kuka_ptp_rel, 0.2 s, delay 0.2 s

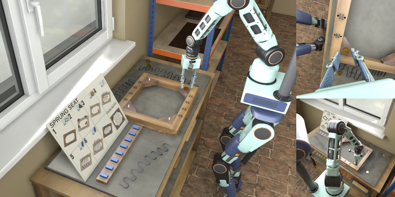R joints -34 35 -34 127 41 30 29, 411 28 94, 1 0 -100, 88 48 1, 42. Torso joints 410. Base. Camera 125 1468 1070, 27 -75 -60, -93 -38 5

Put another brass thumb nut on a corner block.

PTP_REL {A1 7.50, A2 0.11, A3 0.63, A4 -0.64, A5 -0.44, A6 0.05, A7 -6.92}
GRIP(42.3)
